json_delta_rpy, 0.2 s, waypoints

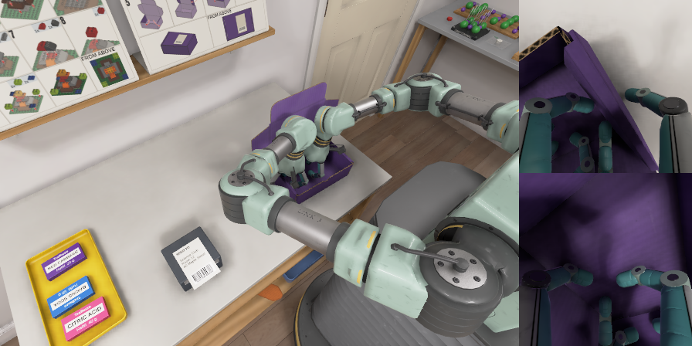R 507 -23 801, 10 13 -99, -45 89 7, 38, tips 0 -27 129, 21 13 129, -26 15 133. L 496 82 824, 4 6 -100, 6 100 6, 42, tips 0 39 145, 21 -13 131, -20 -12 130. Base. Camera 115 497 1624, 46 -37 -80, -60 -80 2

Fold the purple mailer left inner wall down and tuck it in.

{"right": {"position": {"x": -2.1, "y": 0.1, "z": -8.3}, "rotation": {"roll": 0.4, "pitch": 0.4, "yaw": 0.1}, "grip": 0.31, "thumb": {"thumb_x": 0.0, "thumb_y": -3.2, "thumb_z": 3.7}, "index": {"index_x": 4.5, "index_y": 2.1, "index_z": 3.2}, "middle": {"middle_x": -0.1, "middle_y": 0.1, "middle_z": -0.1}}, "left": {"position": {"x": 1.0, "y": 4.3, "z": -6.2}, "rotation": {"roll": 4.8, "pitch": -0.4, "yaw": 0.0}, "grip": 0.23, "thumb": {"thumb_x": 0.0, "thumb_y": -7.2, "thumb_z": -5.6}, "index": {"index_x": -0.2, "index_y": 0.6, "index_z": -1.2}, "middle": {"middle_x": -1.4, "middle_y": -0.4, "middle_z": 0.9}}}
